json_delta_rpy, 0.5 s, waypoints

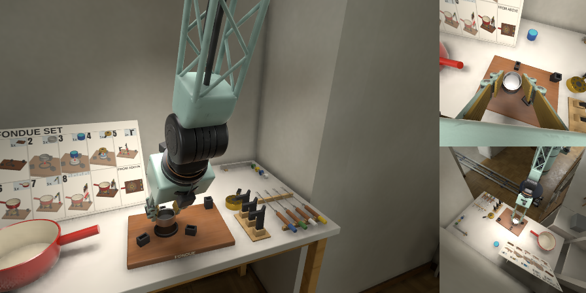R 1032 143 807, 59 9 -80, 14 -99 0, 54. Camera 462 223 1200, 87 -36 -34, -37 -93 3

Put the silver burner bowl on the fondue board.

{"arm": {"position": {"x": -0.8, "y": 0.6, "z": -6.6}, "rotation": {"roll": 0.0, "pitch": 0.1, "yaw": 0.0}, "grip": 0.25}}
